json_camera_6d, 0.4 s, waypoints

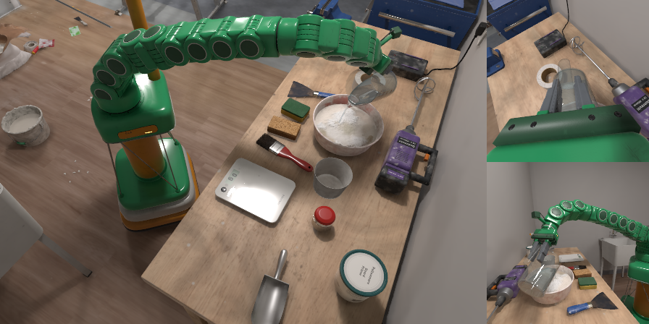R 457 -311 1082, 62 2 78, 57 67 -47, 26. Camera 938, 0 -57 -82
{"arm": {"position": [0.457, -0.311, 1.082], "rotation": [0.533, -0.743, -0.405, 0.574, 0.669, -0.473], "gripper": 0.026}}

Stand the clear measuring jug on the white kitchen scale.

{"arm": {"position": [0.453, -0.314, 1.082], "rotation": [0.546, -0.741, -0.391, 0.573, 0.670, -0.471], "gripper": 0.000}}
